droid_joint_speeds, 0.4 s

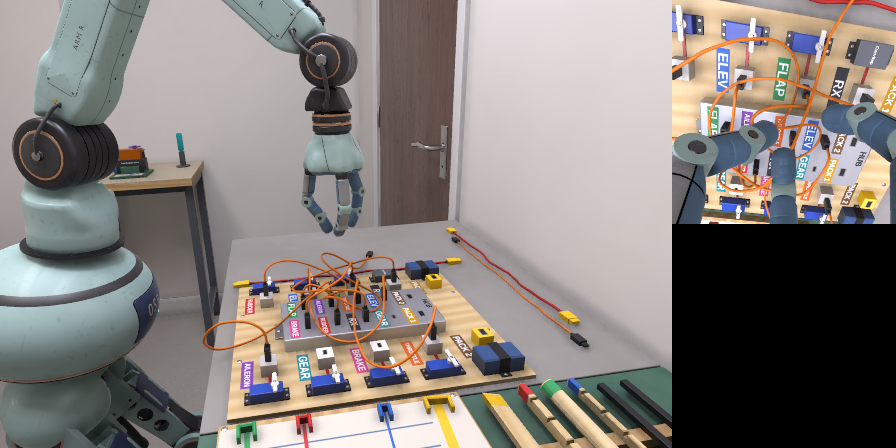R joints 20 15 109 4 48 -1, 409 -152 140, 0 0 -100, 93 -36 0, 27, tips 0 -13 147, 32 19 146, -12 7 147. Torso joints 270. Base. Camera 302 -831 367, 15 94 -31, 98 -17 -4

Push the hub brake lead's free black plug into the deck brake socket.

[-0.48, 0.20, -0.17, -0.07, -0.05, -0.10, 0.81, 0.000, 0.000, 0.000, 0.000, 0.000, 0.000, 0.000, 0.000, 0.000, 0.000, 0.000, 0.000, 0.000]
